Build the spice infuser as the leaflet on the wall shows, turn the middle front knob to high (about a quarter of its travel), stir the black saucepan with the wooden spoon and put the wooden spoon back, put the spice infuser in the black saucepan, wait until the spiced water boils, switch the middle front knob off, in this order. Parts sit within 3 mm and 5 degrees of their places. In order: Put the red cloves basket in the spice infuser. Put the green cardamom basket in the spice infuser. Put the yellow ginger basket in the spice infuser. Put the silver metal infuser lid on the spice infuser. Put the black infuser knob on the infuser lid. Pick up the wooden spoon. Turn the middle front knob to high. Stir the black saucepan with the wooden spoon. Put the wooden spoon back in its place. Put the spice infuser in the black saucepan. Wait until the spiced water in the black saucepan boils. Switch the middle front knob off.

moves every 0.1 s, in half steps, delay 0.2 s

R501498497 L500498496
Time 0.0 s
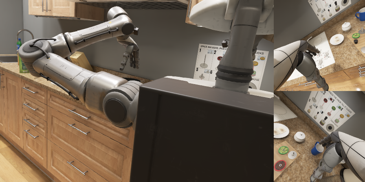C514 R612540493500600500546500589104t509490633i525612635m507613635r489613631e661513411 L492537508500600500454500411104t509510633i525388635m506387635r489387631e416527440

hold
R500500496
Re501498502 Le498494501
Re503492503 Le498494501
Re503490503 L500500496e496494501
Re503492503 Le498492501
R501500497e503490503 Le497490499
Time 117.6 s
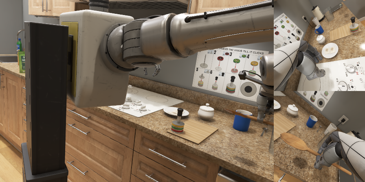C514 R615563438500600500564500577000t518539622i519561624m507549568r489547560e576482340 L521554581500600500404500526032t515473634i525425635m507425635r488425632e410492586

R499498498t498506498
Rt498506497
Rt498506497
Rt498506497
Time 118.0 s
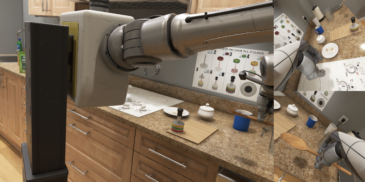C514 R615563437500600500564500577000t518539622i519561624m507549568r489547560e576482340 L522554581500600500403500526032t515473634i525425635m507425635r488425632e410492586

R497500499t498506498
R498520501t498506498
R497544503t498506498
R498568507t498507498
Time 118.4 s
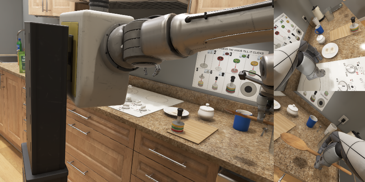C514 R615565438500600500564500577000t518539622i519561624m507549568r489547560e577482340 L521554581500600500403500526032t515473634i525425635m507425635r488425632e410492586

R499582509500498500500t498507498
R498588507t498506497
R497582508t498506497
R496566506t498506497
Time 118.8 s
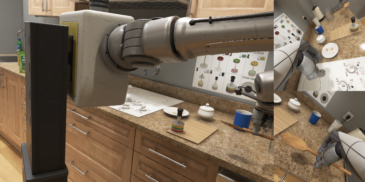C514 R615581440500600500563500578000t518539622i519561624m507549568r489547560e582490345 L522554581500600500403500526032t515473634i525425635m507425635r488425632e410492586

R497546503t498506498
R498522501t498506498e509510514
R497506499t498506498
Rt498506498
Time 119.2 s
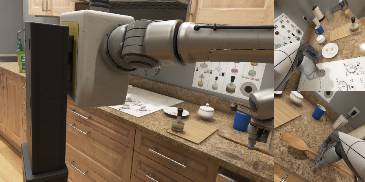C514 R615592441500600500563500578000t518539622i519561624m507549568r489547560e585495349 L522554581500600500403500526032t515473634i525425635m507425635r488425632e410492586

Rt498506497
R499500498t498506497
R501516497500504500500t498506498
R503534497500508500500t498507498
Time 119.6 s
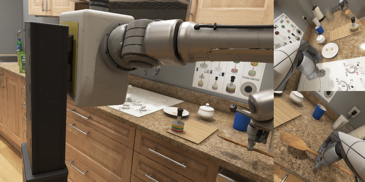C514 R615593441500600500563500578000t518539621i519561624m507549568r489547560e585495349 L522554581500600500403500526032t515473634i525425635m507425635r488425632e410492586

R502536495t498507498
R501530497499504498500t498506497
R499524498t498506497
R497522499t498506498
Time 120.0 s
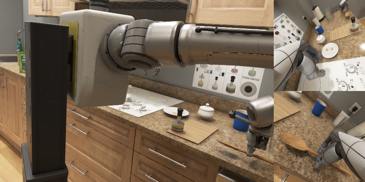C514 R616600440500600500566500575000t518539622i519561624m507549568r489547560e586500351 L522554581500600500403500526032t515473634i525425635m507425635r488425632e410492586

R497520497t498506498
R497518499t499505498i501496498
R499512498t499502499i500498499
Rt500499500i500501500
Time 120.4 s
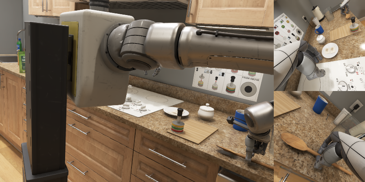C514 R616605440500600500567500574000t518539622i519561624m507549568r489547560e587503352 L522554581500600500403500526032t515473634i525425635m507425635r488425632e410492586

R497498499
Rt500499500i500501500
Rt500499500i500501500
Rt500497500i500503500
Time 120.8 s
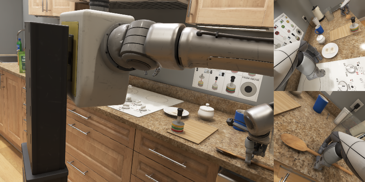C514 R616605440500600500567500574002t518538622i519562624m507549568r489547560e587504352 L522554581500600500403500526032t515473634i525425635m507425635r488425632e410492586

Rt499494500i499508500m500499503r500499503
Rt499493500m500498507r500498506
Ri499505500m500498508r500497507
Rt500499500m500500507r500498507
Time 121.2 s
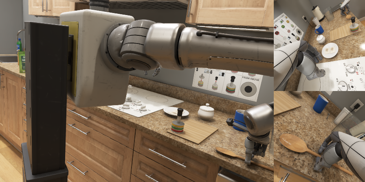C514 R616605440500600500567500574010t517532622i518569624m507547571r489545563e587504352 L522554581500600500403500526032t515473634i525425635m507425635r488425632e410492586

Rm500501505
Rr500500503
Rm500500502
hold
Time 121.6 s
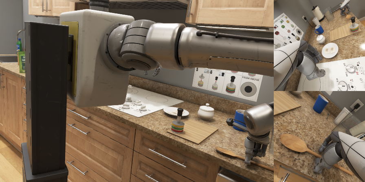C514 R616605440500600500567500574012t516531622i518571624m507547579r489543570e587504352 L522554581500600500403500526032t515473634i525425635m507425635r488425632e410492586

R497496499
R497474499
R499448498
R499440498
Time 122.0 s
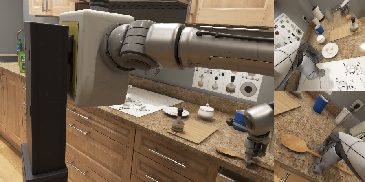C514 R615603440500600500567500575012t516531622i518571624m507547580r489543571e587502351 L522554581500600500403500526032t515473634i525425635m507425635r488425632e410492586

R497448499
R499468498
hold
hold
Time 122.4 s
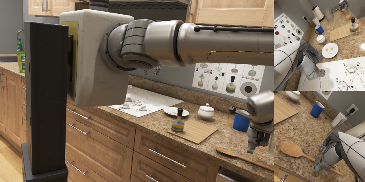C514 R616593440501600500567500574012t516531622i518571624m507547580r489543571e585496349 L521554581500600500403500526032t515473634i525425635m507425635r488425632e410492586

hold
R497498499
Rt499497503i500504504m499500504
Rt497488510i499516511m499503521
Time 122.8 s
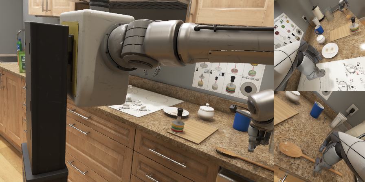C514 R616593440500600500567500574012t516531622i518571624m507547580r489543571e585496349 L522554581500600500403500526032t515473634i525425635m507425635r488425632e410492586

Rt494473512i501529511m498525544
Rt494465507i506532505m499551547
Ri506522500m501559530
Ri506510499m502535509
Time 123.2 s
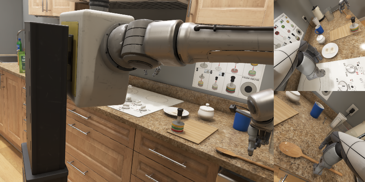C514 R616593440500600500567500574066t511504635i520601636m505572626r489543571e585496349 L522554581500600500403500526032t515473634i525425635m507425635r488425632e410492586

Rt499495499i503504500m502518501
Rm501507500
hold
R497496499t500501500i500499500m500499499
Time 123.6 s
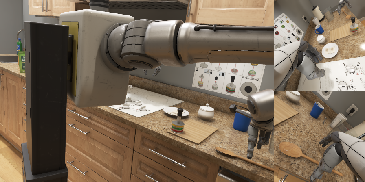C514 R616593440500600500567500574104t509490633i525612635m507611636r489543571e585496349 L522554581500600500403500526032t515473634i525425635m507425635r488425632e410492586

R496472500t501505500i500496500m500495499
R494442502t501508501i500494500m500492500e492466497
R485418510t501509500i501494499m500490500
R472406521t502510500m500489500
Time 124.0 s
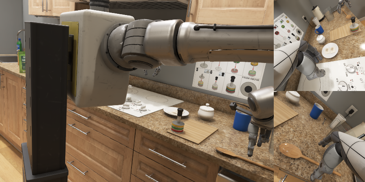C514 R615587441501600500567500575094t510496634i525605637m507607635r489543571e584492348 L522554581500600500403500526032t515473634i525425635m507425635r488425632e410492586

R453410539t502510500i500495499m500489500
R439426553501498502500t502510500i500493499m500490500
R428448564t502510500i500490500m500490500
R419468569t502511500i500489500m500490500e531488563
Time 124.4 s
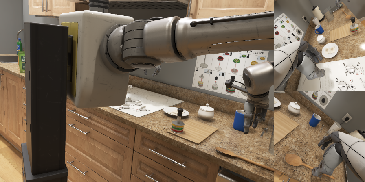C514 R606569448501600500566499575071t512508634i525597635m507593635r489543571e583485349 L521554581500600500403500526032t515473634i525425635m507425635r488425632e410492586

R416484573500498500500t501509500i500489500m500495500e536494578
R415492573t500503500i500495500m500495500e537502591
R413496574500498500500t500502500i500495500m500496500e536506600
R414498571t499500500i500499500m500499500e531508610
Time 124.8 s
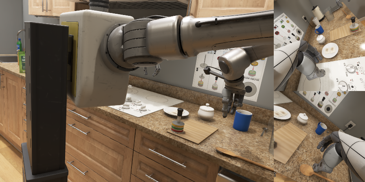C514 R589565464500600500566499575049t513519634i526584635m507584635r489543571e590484364 L522554581500600500403500526032t515473634i525425635m507425635r488425632e410492586

R415496573500498500500t500505500i500497500m500498500r500500499
R414498571t500501500m500499500r500500501
R418498570500496500500t500502500r500500501
R421496567t500499500
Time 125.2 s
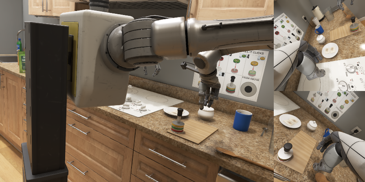C514 R571564480500600500565500576043t514521634i526581635m507581635r489543571e595485389 L522554581500600500403500526032t515473634i525425635m507425635r488425632e410492586

R435496553
R452498536
R475498518
hold
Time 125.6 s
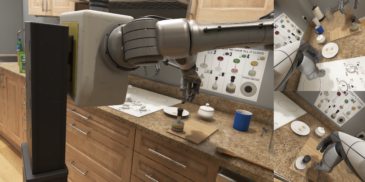C514 R557564493500600500564500577044t514521634i526581635m507581635r489543572e595487409 L521554581500600500403500526032t515473634i525425635m507425635r488425632e410492586

R499498496
hold
R499500496
R497514497501498502500
